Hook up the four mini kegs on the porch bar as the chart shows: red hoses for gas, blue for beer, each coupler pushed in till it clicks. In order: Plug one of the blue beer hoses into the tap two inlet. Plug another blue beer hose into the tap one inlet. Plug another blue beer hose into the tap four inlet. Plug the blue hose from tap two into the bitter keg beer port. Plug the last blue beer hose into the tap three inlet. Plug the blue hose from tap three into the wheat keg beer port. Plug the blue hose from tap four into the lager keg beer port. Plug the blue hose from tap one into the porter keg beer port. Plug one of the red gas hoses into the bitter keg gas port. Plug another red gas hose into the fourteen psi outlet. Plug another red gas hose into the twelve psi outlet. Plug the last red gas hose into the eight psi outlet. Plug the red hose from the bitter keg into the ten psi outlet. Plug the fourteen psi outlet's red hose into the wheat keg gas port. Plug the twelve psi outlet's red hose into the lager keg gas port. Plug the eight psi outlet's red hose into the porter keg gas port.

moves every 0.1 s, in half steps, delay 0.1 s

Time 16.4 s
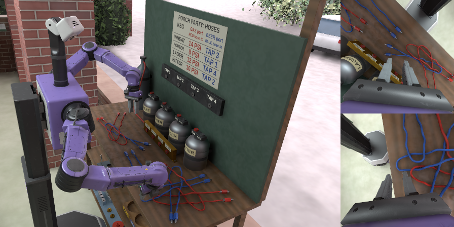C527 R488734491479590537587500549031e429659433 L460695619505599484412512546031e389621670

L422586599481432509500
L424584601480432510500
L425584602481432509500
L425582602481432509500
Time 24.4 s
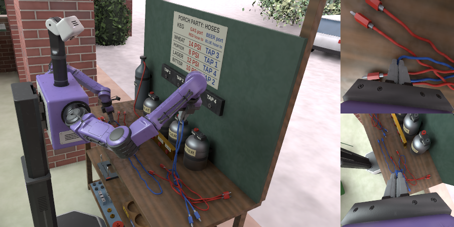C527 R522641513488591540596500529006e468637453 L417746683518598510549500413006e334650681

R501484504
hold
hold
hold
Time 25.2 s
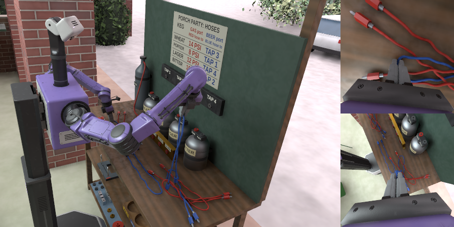C527 R522638513489591540596500527006e469635455 L417746683518598510549500413006e335650681

hold
hold
hold
hold
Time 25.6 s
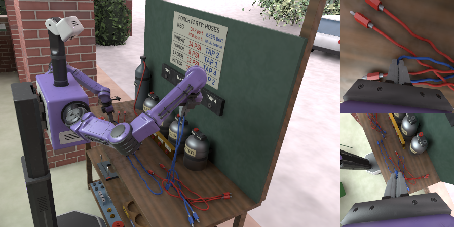C527 R522638513489591540596500527006e469635455 L417746683518598510549500413006e335650681

hold
hold
hold
hold
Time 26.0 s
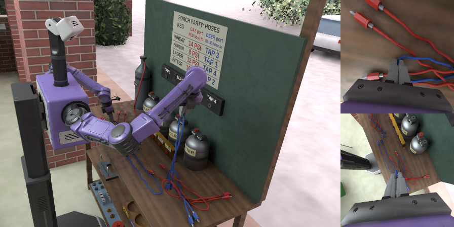C527 R522638513489591540596500527006e469635455 L417746683518598510549500413006e335650681

hold
hold
hold
hold
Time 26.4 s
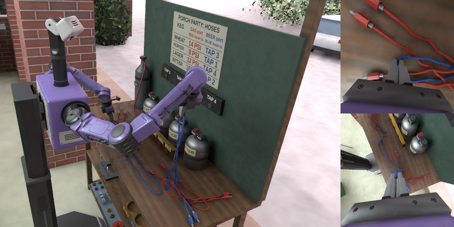C527 R522638513489591540596500527006e469635455 L417746683518598510549500413006e335650681

hold
hold
hold
hold
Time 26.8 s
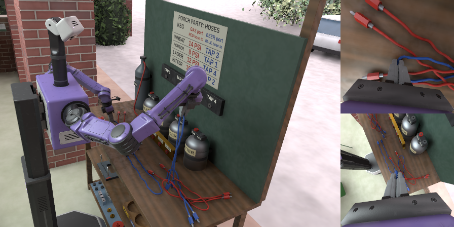C527 R522638513489591540596500527006e469635455 L417746683518598510549500413006e335650681

hold
hold
hold
hold
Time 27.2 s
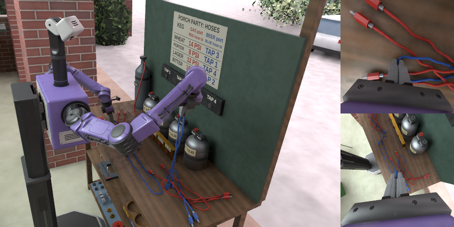C527 R522638513489591540596500527006e469635455 L417746683518598510549500413006e335650681

hold
hold
hold
hold
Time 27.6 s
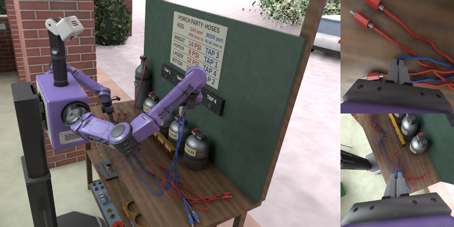C527 R522638513489591540596500527006e469635455 L417746683518598510549500413006e335650681

hold
hold
hold
hold
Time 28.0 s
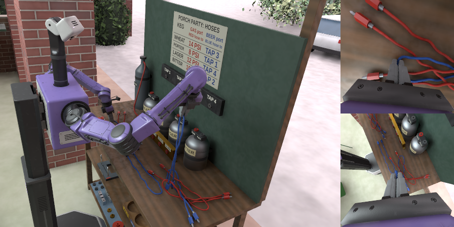C527 R522638513489591540596500527006e469635455 L417746683518598510549500413006e335650681

hold
hold
hold
hold
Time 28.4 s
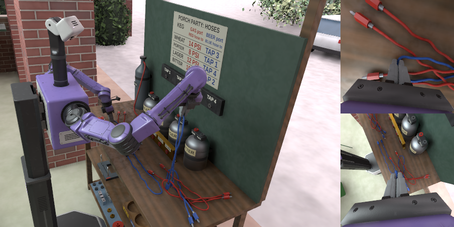C527 R522638513489591540596500527006e469635455 L417746683518598510549500413006e335650681

hold
hold
hold
hold
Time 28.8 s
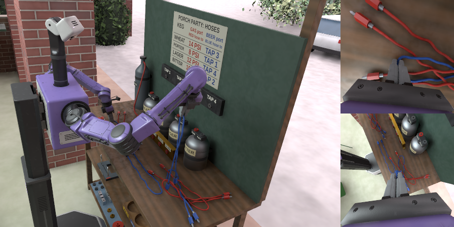C527 R522638513489591540596500527006e469635455 L417746683518598510549500413006e335650681

hold
hold
hold
hold
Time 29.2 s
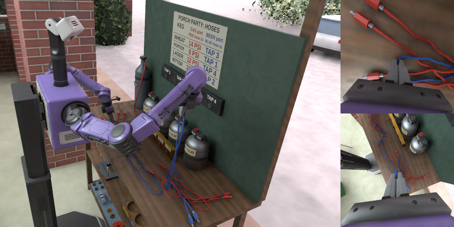C527 R522638513489591540596500527006e469635455 L417746683518598510549500413006e335650681

hold
hold
hold
hold
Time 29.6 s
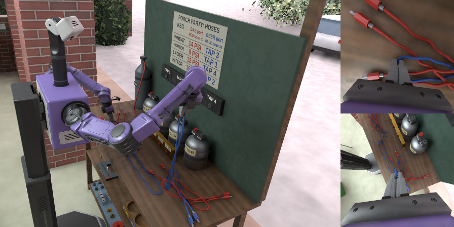C527 R522638513489591540596500527006e469635455 L417746683518598510549500413006e335650681

hold
hold
hold
R524492494500504500500 L502478496
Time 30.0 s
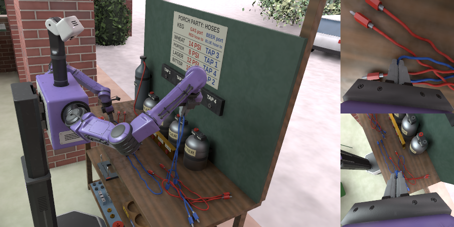C527 R522638513489591540596500527006e469635455 L417746683518598510549500413006e335650681

R550486487500510500500 L505452493
R570480483500514500500 L509430489
R576476480500516500500 L514418485
R575468484500518497500 L518410481
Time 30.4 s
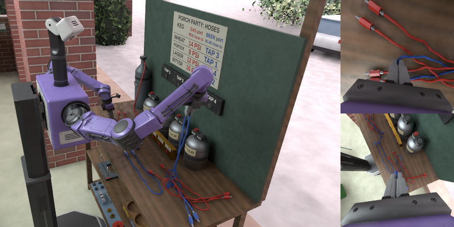C527 R529636512490591541597501522006e471633458 L417740682518598510549500413006e332650680

R569458490500518497500 L521404479
R561446496500520497500 L524400473
R554436503499520499500 L527396470
R551430509499520499500 L529392469
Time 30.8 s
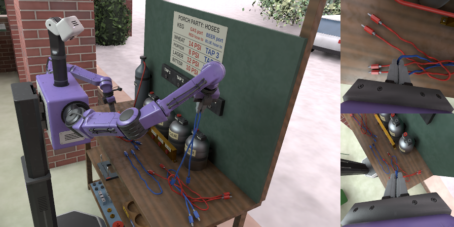C527 R540629510494590542599501513006e475626466 L421725678519598510549500413006e330650679

R546430510499518499500 L530390468
R534446508499514499500 L530388468
L530390465
L529388463
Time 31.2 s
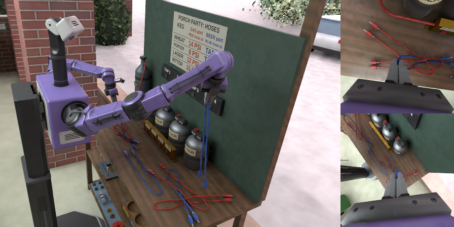C527 R546621511497591542600501504006e477615480 L425710674519598510549500413006e332646680

L528388462
R500498497 L529388463
L529388463
L527388465
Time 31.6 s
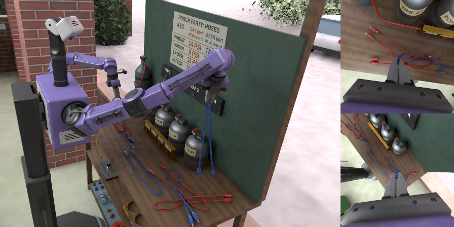C527 R547619511499591542600500503006e477614483 L430690668518598510549500413006e338638681

L527388465e539446495
L526390466501500499500
L527390468
L524392470503500495500
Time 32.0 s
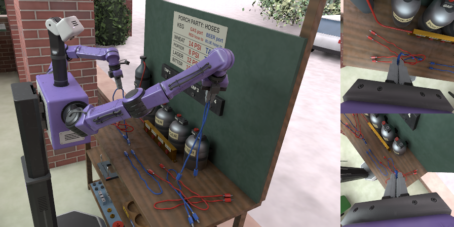C527 R547619511499591542600500503006e477614484 L435673663519598511549500413006e344630680

L526392475503500492500
L524394476505500490500
L523394477505500490500
L523394477505500490500
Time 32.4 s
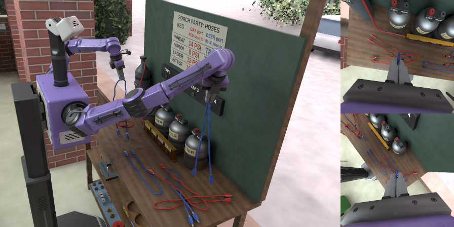C527 R547619511499591542600500503006e477614484 L439656659522597513549500413006e348621678

L523394477505500490500
L524394479506500489500
L522400480506500489500
L515426484
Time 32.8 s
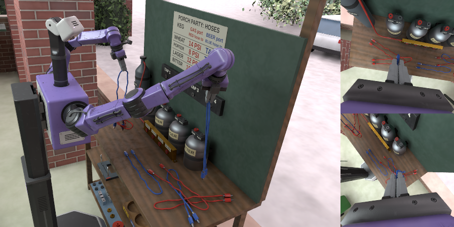C527 R547619511499591542600500503006e477614484 L442640655527595516549500413006e351614674

L508456491
hold
hold
hold
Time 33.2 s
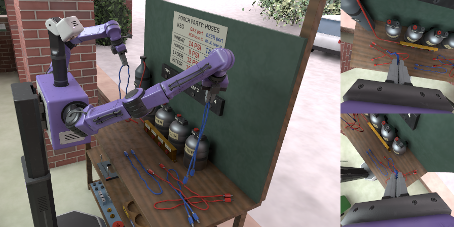C527 R547619511499591542600500503006e477614484 L444633654530594517549500413006e353609672

hold
hold
hold
hold
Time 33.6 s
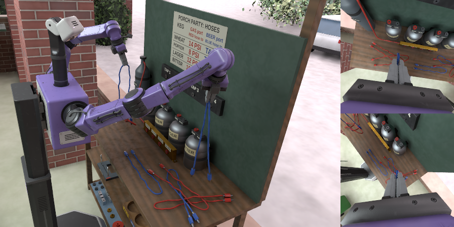C527 R547619511499591542600500503006e477614484 L444633654530594517549500413006e353609672

hold
hold
hold
hold
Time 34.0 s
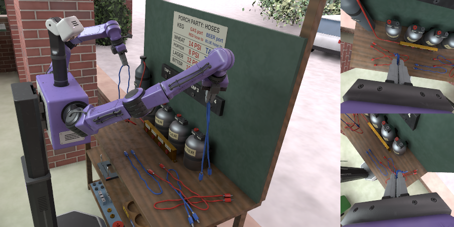C527 R547619511499591542600500503006e477614484 L444633654530594517549500413006e353609672

hold
hold
hold
hold
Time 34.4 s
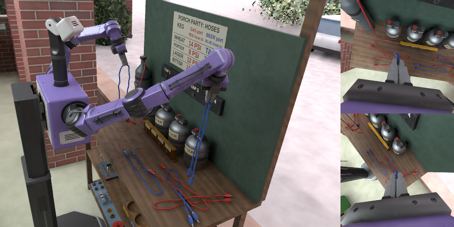C527 R547619511499591542600500503006e477614484 L444633654530594517549500413006e353609672

hold
hold
hold
hold
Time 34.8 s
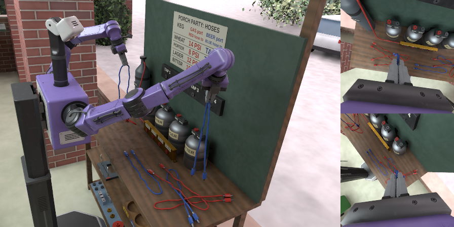C527 R547619511499591542600500503006e477614484 L444633654530594517549500413006e353609672

hold
hold
hold
hold
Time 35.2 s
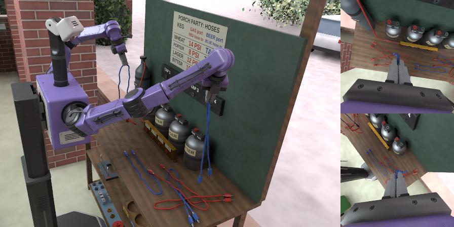C527 R547619511499591542600500503006e477614484 L444633654530594517549500413006e353609672

hold
hold
hold
hold
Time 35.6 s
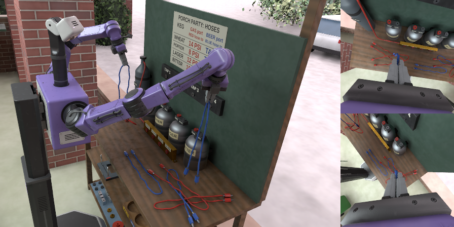C527 R547619511499591542600500503006e477614484 L444633654530594517549500413006e353609672

hold
hold
hold
hold
